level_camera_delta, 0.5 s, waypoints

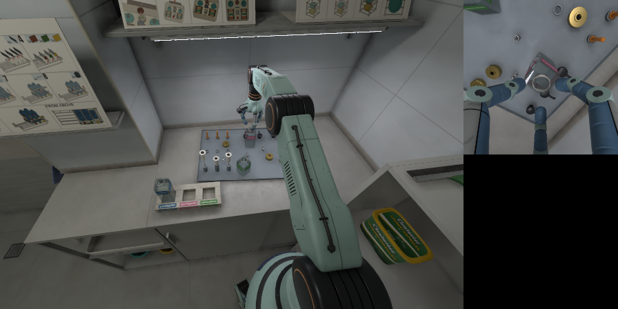R 105 577 705, 0 100 -2, -12 2 99, 47, tips 0 -32 147, 27 16 147, -28 16 147. Base. Camera 1561, 0 76 65, 100 0 0

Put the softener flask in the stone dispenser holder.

R500532502502500499500t500501500i500500500m500500500 B500500500
